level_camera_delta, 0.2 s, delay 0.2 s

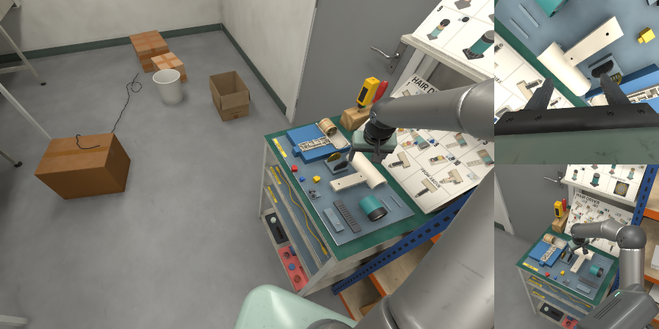R 390 584 490, 19 97 15, -96 16 23, 76. Camera 1546, 0 78 62, 100 0 0

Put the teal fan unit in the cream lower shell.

R519515411492457512500
